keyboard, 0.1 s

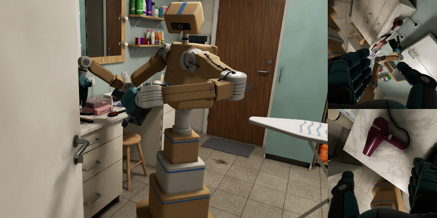R -550 444 1641, -23 95 -23, -5 23 97, 156, tips 0 -96 181, 43 93 184, 14 93 184, -14 93 184, -43 93 184. L -142 300 1099, -42 36 84, -80 -59 -14, 73, tips 0 55 181, 43 -44 184, 14 -44 184, -14 -44 184, -43 -44 184. Camera 621, 1 27 96, 100 -5 0

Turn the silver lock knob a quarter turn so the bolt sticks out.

L> a2 f11 s20 i5 q5 l1 x22 thumb 0 -3 0 index 0 5 0 middle 0 5 0 ring 0 5 0 little 0 5 0
